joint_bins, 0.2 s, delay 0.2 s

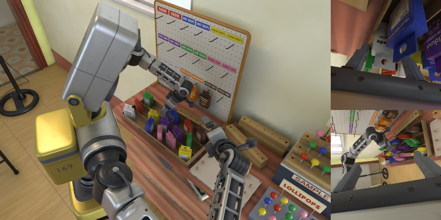R joints 73 73 -65 122 -56 46 -151, 405 -126 355, 23 85 -47, 26 -52 -81, 110. L joints 85 39 -115 83 86 -92 -6, 417 314 81, -32 41 -85, -79 -62 0, 69. Torso joints 475. Base. Camera 62 -569 1002, 26 66 -70, 92 -38 -1

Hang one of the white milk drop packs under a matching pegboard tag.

128 128 128 128 128 128 128 255 127 128 128 127 128 128 128 159 128 128 128 128
